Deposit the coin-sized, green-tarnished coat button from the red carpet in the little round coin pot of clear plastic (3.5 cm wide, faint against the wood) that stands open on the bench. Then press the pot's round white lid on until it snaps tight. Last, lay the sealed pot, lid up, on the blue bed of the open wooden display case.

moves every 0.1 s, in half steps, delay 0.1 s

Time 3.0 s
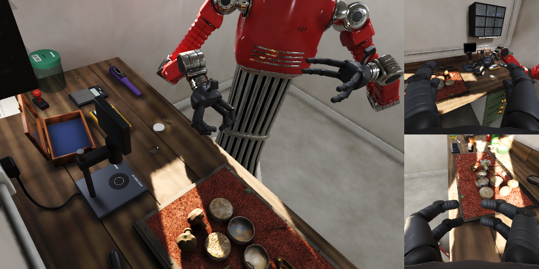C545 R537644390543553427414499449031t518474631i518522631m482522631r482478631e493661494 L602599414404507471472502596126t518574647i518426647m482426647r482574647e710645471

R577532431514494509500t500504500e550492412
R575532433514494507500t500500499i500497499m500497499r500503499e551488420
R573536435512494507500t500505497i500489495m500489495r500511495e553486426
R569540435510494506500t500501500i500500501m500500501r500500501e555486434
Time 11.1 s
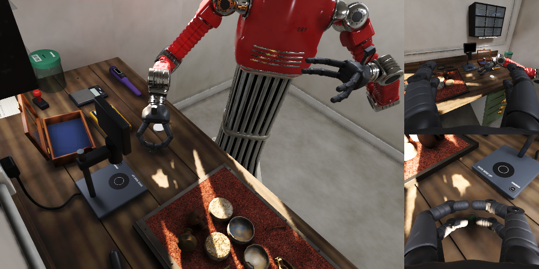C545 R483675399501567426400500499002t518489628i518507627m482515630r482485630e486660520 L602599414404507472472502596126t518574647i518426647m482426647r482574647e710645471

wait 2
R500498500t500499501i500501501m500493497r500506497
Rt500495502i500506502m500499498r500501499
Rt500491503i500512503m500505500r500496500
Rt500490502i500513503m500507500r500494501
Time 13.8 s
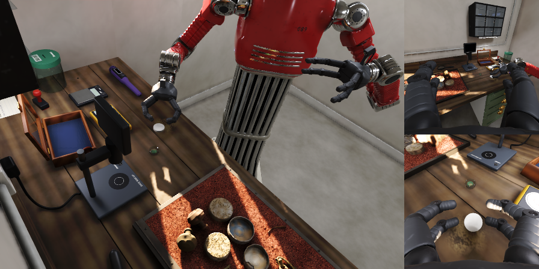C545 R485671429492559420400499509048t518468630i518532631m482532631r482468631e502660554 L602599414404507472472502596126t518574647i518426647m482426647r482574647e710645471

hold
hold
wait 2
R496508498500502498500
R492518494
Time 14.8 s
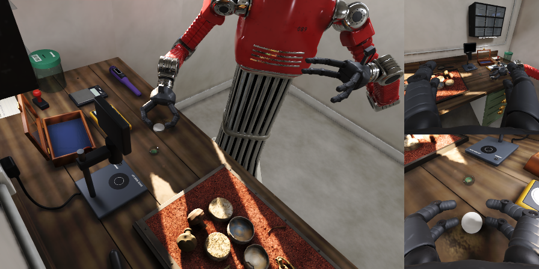C545 R484676428492559420401500510048t518468630i518532631m482532631r482468631e503660553 L602599415404507472472502596126t518574647i518426647m482426647r482574647e710645471

hold
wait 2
Rt500503500i500496500m500496500r500503500
Rt500505500i500495500m500495500r500505500
Ri500495500
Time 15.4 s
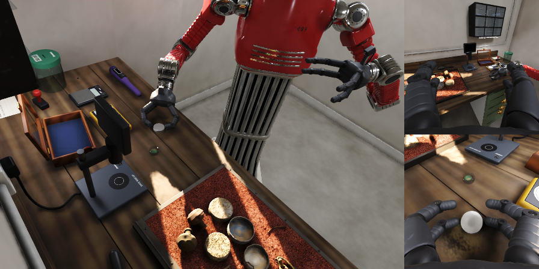C545 R484677427492559420401500510043t518470630i518529631m482530631r482470631e503661554 L602599415404507472472502596126t518574647i518426647m482426647r482574647e710645471

Rt500505500i500495500m500495500r500505500
Rt500501500i500499500m500499500r500501500
Rt500501500i500497499m500496499r500504499
Rt500501499i500496498m500495498r500505498
Rt500503499i500495498m500494498r500506498
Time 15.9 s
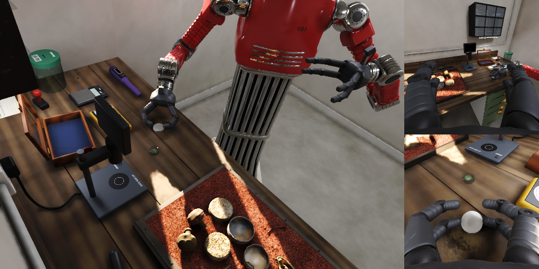C545 R484677427492559420401500510035t518474630i518525630m482527630r482473631e503661554 L602599415404507472472502596126t518574647i518426647m482426647r482574647e710645471

Rm500494498
hold
hold
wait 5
R500482502
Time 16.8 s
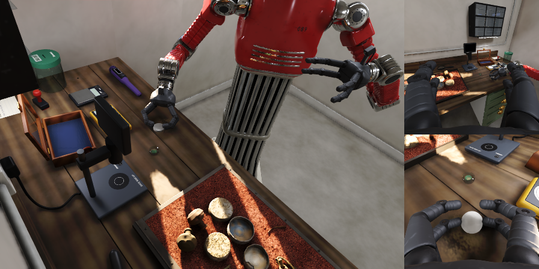C545 R484677428492559420401500510028t518477629i518521629m482527630r482473630e503661554 L602599415404507472472502596126t518574647i518426647m482426647r482574647e710645471

R498466498
R497458486498498500500
R497462470500494500500
R496478450500488500500
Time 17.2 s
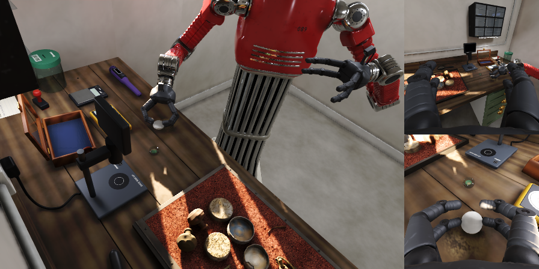C545 R484671426493559419400500509028t518477629i518521629m482527630r482473630e498660549 L602599415404507472472502596126t518574647i518426647m482426647r482574647e710645471

R495496436500486500500
R496502448500488500500
R498500464498492500500
R499500482
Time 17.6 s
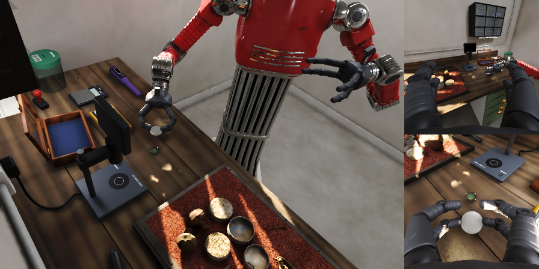C545 R483670414500559419400500500028t518477629i518521629m482527630r482473630e490659539 L602599414404507472472502596126t518574647i518426647m482426647r482574647e710645471

R500498492500498500500
hold
hold
hold
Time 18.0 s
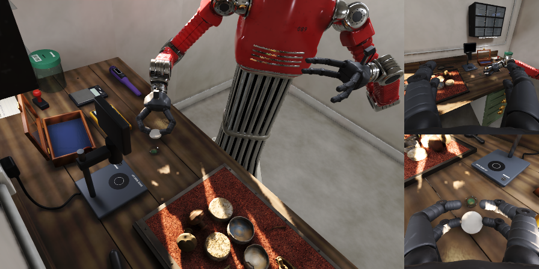C545 R483670412501559419400500499028t518477629i518521629m482527630r482473630e490659538 L602599414404507472472502596126t518574647i518426647m482426647r482574647e710645471

R500498502
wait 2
R501498486494500500500e512510493
R501500470488500499500
R502500454482500499500
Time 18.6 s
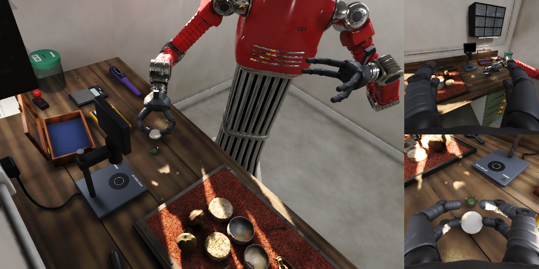C545 R483671410501557418400501499028t518477629i518521629m482527630r482473630e491661536 L602599415404507472472502596126t518574647i518426647m482426647r482574647e710645471

R502500450480500501500
R502504462484500501500
R503512476490500500500
R501512484
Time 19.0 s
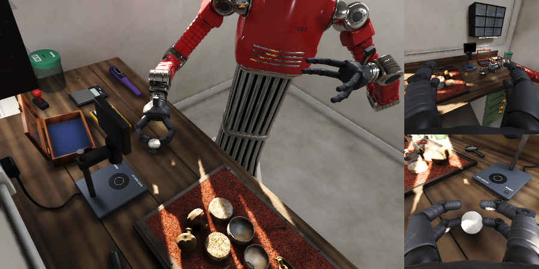C545 R484671401501546411400500499028t518477629i518521629m482527630r482473630e494663532 L602599414404507472472502596126t518574647i518426647m482426647r482574647e710645471

R501508488
R500504492504500500500
R500502494508500500500
R500502494514500501500
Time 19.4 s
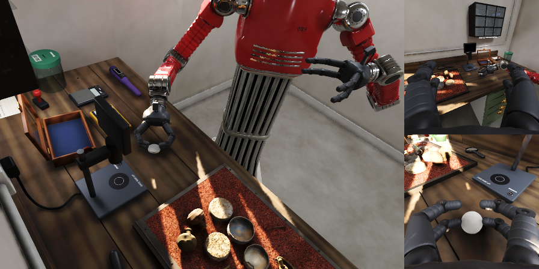C545 R484674399501547412400500499028t518477629i518521629m482527630r482473630e494664529 L602599414404507472472502596126t518574647i518426647m482426647r482574647e710645471

R500504496518500501500
R500502498518500501500
R498502500514500501500
R500500500
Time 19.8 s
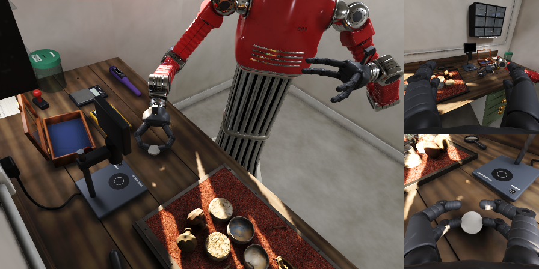C545 R484675398501557418400500499028t518477629i518521629m482527630r482473630e491663525 L602599414404507472472502596126t518574647i518426647m482426647r482574647e710645471

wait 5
R500500500
hold
hold
Rm500495499
Rt500498500i500503501m500497499r500503499
Rt500494501i500508502m500502500r500498500
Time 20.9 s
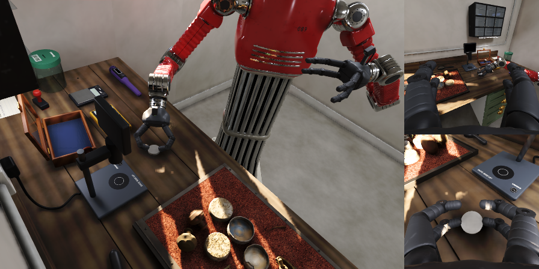C545 R484675398501558419400500499029t518476629i518521629m482527630r482473630e491663524 L602599415404507472472502596126t518574647i518426647m482426647r482574647e710645471

Rt500492501i500511502m500505501r500495501
Rm500505501
Rr500496500
Rr500498500
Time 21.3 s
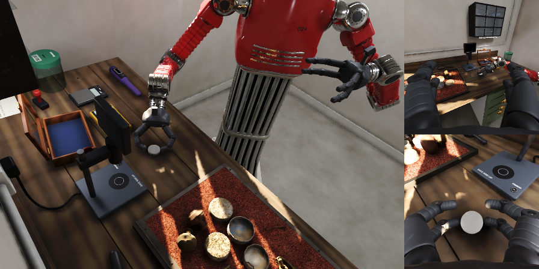C545 R484676398501558419400500499047t518468630i518532631m482532631r482468631e491663524 L602599414404507472472502596126t518574647i518426647m482426647r482574647e710645471

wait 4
R500496500
hold
hold
hold
R500488502
R500480502
R500480500
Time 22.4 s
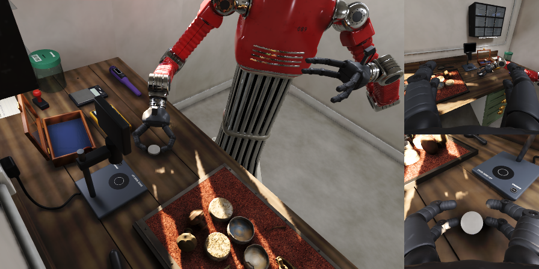C545 R484674398501558419400500499047t518468630i518532631m482532631r482468631e490662524 L602599414404507472472502596126t518574647i518426647m482426647r482574647e710645471

R500484500e500502494
R500490500e502502496
R500492502e500502498
Re500500498
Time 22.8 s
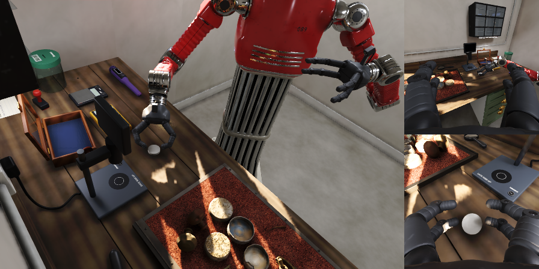C545 R484672398501558419400500499047t518468630i518532631m482532631r482468631e490662523 L602599414404507472472502596126t518574647i518426647m482426647r482574647e710645471

hold
R500498500
L500498502
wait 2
Rt500503500i500496500m500497500r500504500
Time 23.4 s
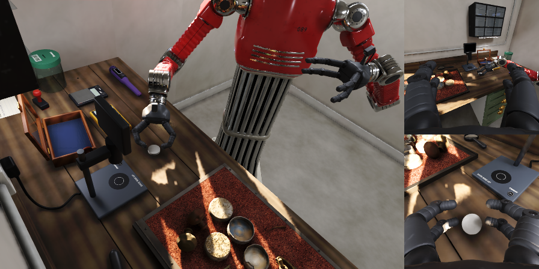C545 R484672398501558419400500499046t518469630i518531631m482532631r482468631e490663523 L602599415404507472472502596126t518574647i518426647m482426647r482574647e710645471

R500498502t500506500i500493500m500493500r500507500
Rt500509500i500490500m500490500r500510500
R500500504t500511500i500489500m500489500r500511500
Rt500510500i500493500r500507500
Ri500495500m500495500r500505500
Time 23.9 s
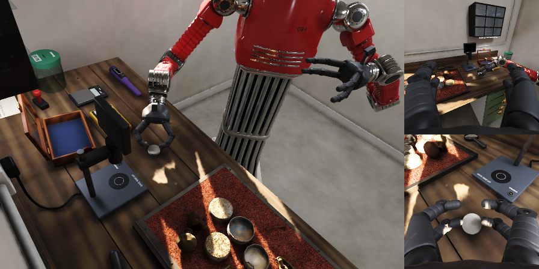C545 R484672398501558419400500499025t518479630i518521631m482521631r482479631e490663524 L602599415404507472472502596126t518574647i518426647m482426647r482574647e710645471

R500498502t500494500i500498499m500498499r500502499
R500500502502500500500t500496499i500494498m500494498r500506498
Rt500499500i500498500m500497500r500503500
R500498502t500506501
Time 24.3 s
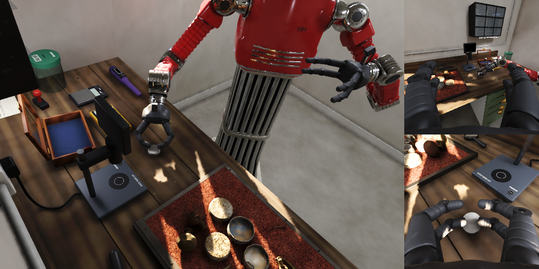C545 R484672398501559419400500499020t518479630i518515629m482515630r482484630e490662524 L602599415404507472472502596126t518574647i518426647m482426647r482574647e710645471

R500502502t500503500i500499500m500499500r500501500
R500506502t500504498i500495498m500495498r500505498
R500512502t500500499i500500501m500501500r500500501
R500516502t500501501m500502501r500498501
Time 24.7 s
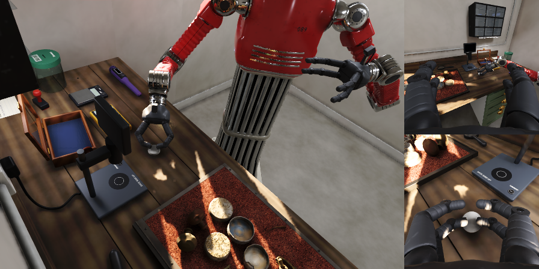C545 R484673398501559419400500499014t518483630i518513629m482513629r482487629e491663524 L602599415404507472472502596126t518574647i518426647m482426647r482574647e710645471

R500520502i500503501
R500526502m500504502r500496502
R500528502
Rm500505503r500495503
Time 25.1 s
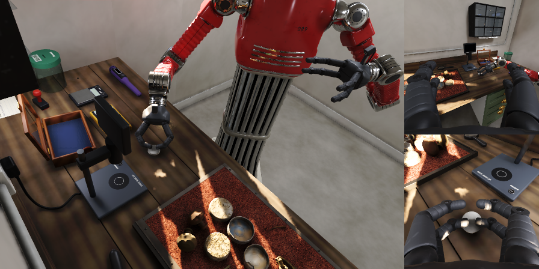C545 R484674398501558419400499499016t518484631i518516630m482514628r482487628e491663524 L603599415404507472472502596126t518574647i518426647m482426647r482574647e710645471

Rm500505504r500495504
Rr500494505
Rm500506505
Rm500507506r500493506
R500522504t500499500i500501500m500509506r500491506
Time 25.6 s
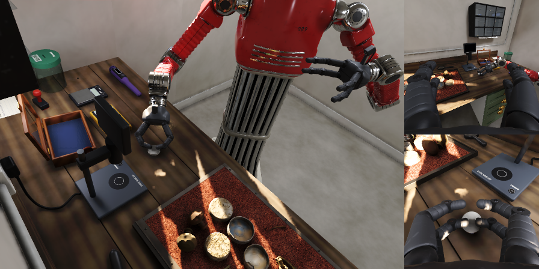C545 R484674398501558419400499499016t518484631i518516630m482514628r482487628e491663524 L603599415404507472472502596126t518574647i518426647m482426647r482574647e710645471

R500510502t500495500i500505501m500514506r500486506
R500498502t500492500i500508500m500520505r500480505
R500488502t500490500i500511500m500525504r500475504
R500482500t500489500i500512500m500525501r500475501
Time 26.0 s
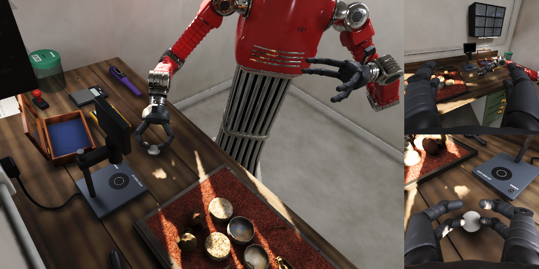C545 R483673399501560420400500499031t518476631i518523631m482529633r482471633e490662524 L602599415404507472472502596126t518574647i518426647m482426647r482574647e710646471

R500482500m500509498r500490498
Rt500495501m500497498r500503498
Rt500498500m500492498r500508498
Rr500507499
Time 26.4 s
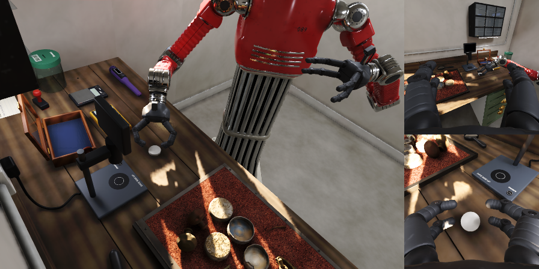C545 R483671399501559419400500499047t518468631i518532631m482534631r482465631e489662524 L602599415404507472472502596126t518574647i518426647m482426647r482574647e710645471

Rt500500499
Rm500498500
Rm500499500
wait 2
R504508496
R506518492498498500500
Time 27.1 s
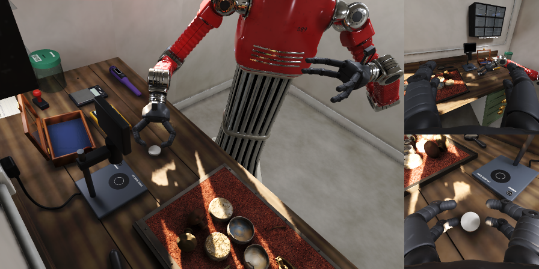C545 R484671398501559419400500499048t518468631i518532631m482532631r482468631e489662524 L602599415404507472472502596126t518574647i518426647m482426647r482574647e710645471

R504522494e516508501
R500520500e514508503
R500510502e508504502
Re502500502
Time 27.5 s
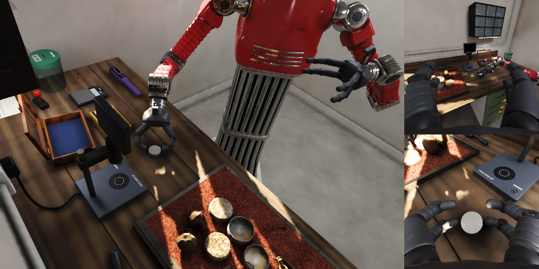C545 R484676397502559419400500498048t518468631i518532631m482532631r482468631e492663524 L602599415404507472472502596126t518574647i518426647m482426647r482574647e710645471

R500498500
hold
Rt500501500i500498500m500498500r500502500
Rt500504500i500495500m500495500r500505500
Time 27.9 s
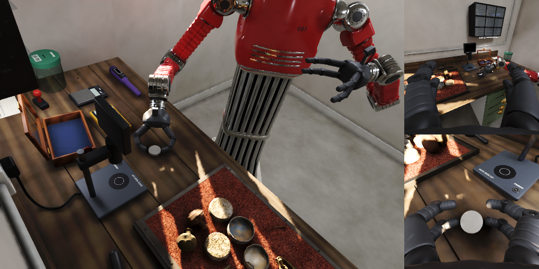C545 R484676397502558419400500498047t518468631i518531631m482532631r482468631e492663524 L602599415404507472472502596126t518574647i518426647m482426647r482574647e710645471

Rt500504500i500495500
Ri500495500m500495500r500505500
Rt500505500i500496500m500495500r500505500
Rt500502499i500498499m500497499r500503499
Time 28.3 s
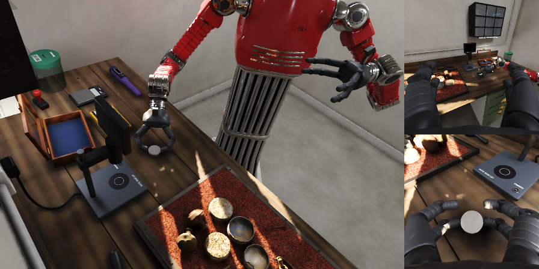C545 R484676397502558419400500498035t518474631i518525631m482527631r482473631e492663524 L602599415404507472472502596126t518574647i518426647m482426647r482574647e710645471

Rt500503499i500496498m500494498r500505498
Rt500503498i500493497m500491496r500508496
Rr500508496
hold
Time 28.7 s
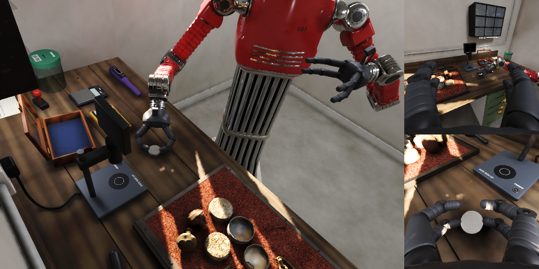C545 R484676397502558419400500498027t518477629i518520628m482526630r482474630e492663524 L602599415404507472472502596126t518574647i518426647m482426647r482574647e710645471

Rt500501500r500508497
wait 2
Rt500499502i500506503m500497500r500503501
hold
Rm500496500r500504500
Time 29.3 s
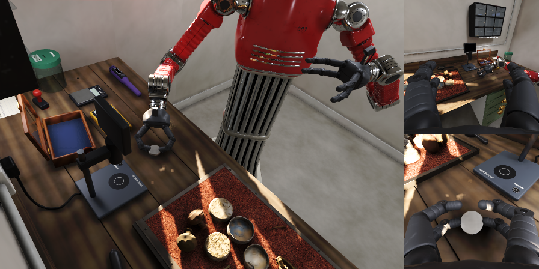C545 R484676397502558419400500498029t518477630i518522630m482527631r482473631e492663524 L602599415404507472472502596126t518574647i518426647m482426647r482574647e710645471

hold
R500496500m500495499r500506499
R500484500m500494499
R500470500r500507499
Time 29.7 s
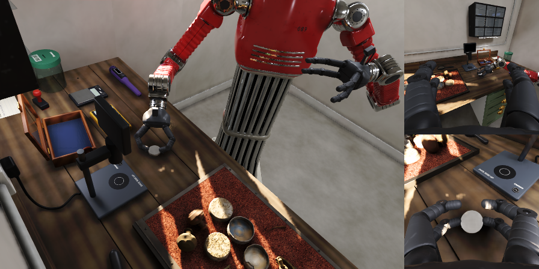C545 R484675397502559419400500498031t518476631i518524631m482527632r482473632e491663524 L602599415404507472472502596126t518574647i518426647m482426647r482574647e710645471

R500458502m500493498r500507498
R500452502
R500456500m500492497r500508497
R500470500
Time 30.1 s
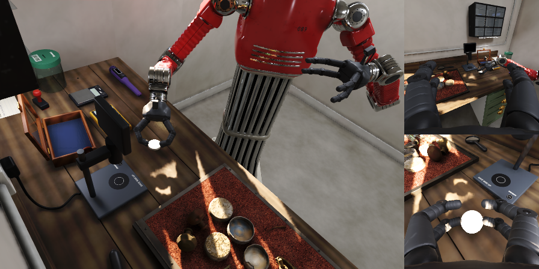C545 R484667397502558419400500498031t518476631i518524631m482527632r482474632e488661522 L602599415404507472472502596126t518574647i518426647m482426647r482574647e710645471

R500484502m500491497r500509496
hold
Rm500490497r500509496
Rm500490496r500509496
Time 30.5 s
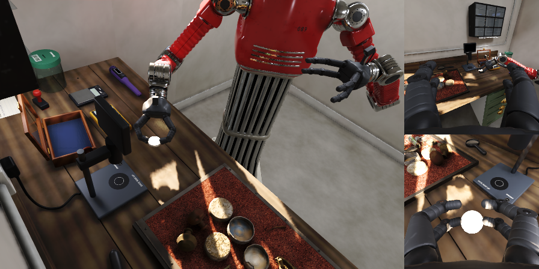C545 R484665397502558419400500498031t518476631i518524631m482527632r482474631e488661521 L602599415404507472472502596126t518574647i518426647m482426647r482574647e710645471

R498496500500502500500m500489496r500510496
R484490501500506500500
R466482503500510500500r500510496
R442474506500518500500m500488495e494498492
R420468507500524500500r500511495e495498488
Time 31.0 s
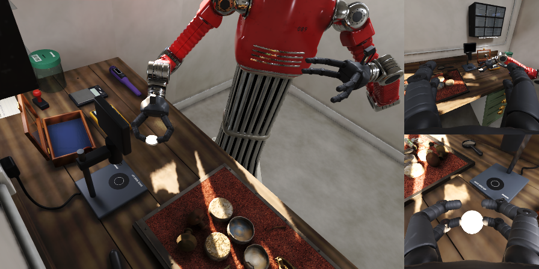C545 R479663398497559419400500503031t518476631i518524631m482527631r482474631e487660520 L602599415404507472472502596126t518574647i518426647m482426647r482574647e710645471

R410472508500528500500m500487495
R401480510500530500500m500487495r500512495
R401490510500532500500
R399494510500534502500e499500482
